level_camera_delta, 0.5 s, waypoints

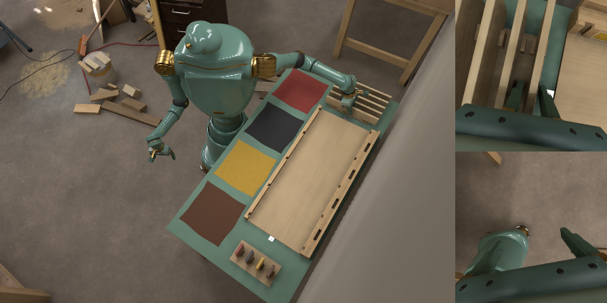R -535 1674 837, 0 100 0, -99 0 12, 110. L 550 1559 1022, 31 93 -22, -57 0 -82, 30. Base. Camera 2396, -8 89 45, 100 9 0

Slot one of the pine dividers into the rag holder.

R500500500 L500500500500500500470 B500500500
